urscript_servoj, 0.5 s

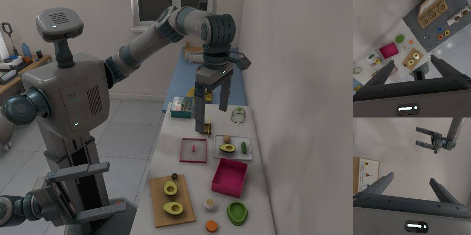R joints 40 77 -37 123 30 3 -39, 629 -292 493, 73 67 17, -16 -8 98, 128. L joints 129 3 -122 48 -43 98 -143, 698 49 539, 0 0 -100, 0 -100 0, 128. Torso joints 821. Base. Camera 1018 -550 989, -50 66 -56, 80 59 -2
servoj([0.6962, 1.3511, -0.6435, 2.1494, 0.5311, 0.0446, -0.6834]) # right
rq_move(0) # right
servoj([2.2477, 0.0514, -2.1233, 0.8409, -0.7582, 1.7025, -2.4924]) # left
rq_move(0) # left
set_torso([0.821])
set_base([0.000, 0.000, 0.0000])

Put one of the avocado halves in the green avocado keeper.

servoj([0.9543, 1.0828, -0.9644, 2.1787, 0.8705, -0.5525, -0.1486]) # right
servoj([2.2487, 0.0516, -2.1228, 0.8433, -0.7575, 1.7019, -2.4906]) # left
set_base([0.000, 0.000, 0.0003])
